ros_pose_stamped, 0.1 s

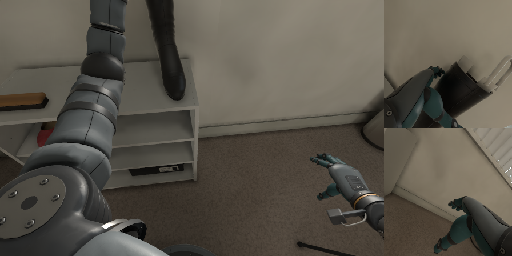R 551 -113 506, 33 24 -91, 74 53 41, 96, tips 15 -12 123, 21 106 124, 4 106 125, -12 107 122, -28 104 102. L 568 548 1008, 96 10 -27, 9 -100 -3, 96, tips 15 28 114, 21 -121 115, 4 -122 115, -12 -123 112, -29 -118 91. Camera 115 49 1032, 51 40 -76, 62 -79 0
right_pose: {position: {x: 0.5511, y: -0.1133, z: 0.5056}, orientation: {x: 0.449, y: 0.869, z: 0.187, w: 0.094}}
right_gripper: {position: 0.0960}
right_thumb: {thumb_x: 0.0150, thumb_y: -0.0121, thumb_z: 0.1231}
right_index: {index_x: 0.0211, index_y: 0.1057, index_z: 0.1242}
right_middle: {middle_x: 0.0040, middle_y: 0.1064, middle_z: 0.1253}
right_ring: {ring_x: -0.0123, ring_y: 0.1072, ring_z: 0.1216}
right_little: {little_x: -0.0281, little_y: 0.1044, little_z: 0.1022}
left_pose: {position: {x: 0.5685, y: 0.5483, z: 1.0080}, orientation: {x: -0.798, y: -0.030, z: -0.601, w: 0.039}}
left_gripper: {position: 0.0960}
left_thumb: {thumb_x: 0.0150, thumb_y: 0.0277, thumb_z: 0.1138}
left_index: {index_x: 0.0211, index_y: -0.1211, index_z: 0.1145}
left_middle: {middle_x: 0.0043, middle_y: -0.1223, middle_z: 0.1153}
left_ring: {ring_x: -0.0122, ring_y: -0.1226, ring_z: 0.1115}
left_little: {little_x: -0.0286, little_y: -0.1184, little_z: 0.0907}

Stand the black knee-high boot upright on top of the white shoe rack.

right_pose: {position: {x: 0.5511, y: -0.1134, z: 0.5056}, orientation: {x: 0.449, y: 0.869, z: 0.188, w: 0.094}}
right_thumb: {thumb_x: 0.0149, thumb_y: -0.0120, thumb_z: 0.1231}
right_index: {index_x: 0.0211, index_y: 0.1056, index_z: 0.1243}
right_ring: {ring_x: -0.0122, ring_y: 0.1072, ring_z: 0.1216}
left_pose: {position: {x: 0.5464, y: 0.5464, z: 1.0092}, orientation: {x: -0.798, y: -0.030, z: -0.601, w: 0.038}}
left_thumb: {thumb_x: 0.0145, thumb_y: 0.0287, thumb_z: 0.1133}
left_index: {index_x: 0.0212, index_y: -0.1210, index_z: 0.1146}
left_middle: {middle_x: 0.0044, middle_y: -0.1222, middle_z: 0.1145}
left_ring: {ring_x: -0.0121, ring_y: -0.1218, ring_z: 0.1114}
left_little: {little_x: -0.0285, little_y: -0.1185, little_z: 0.0906}
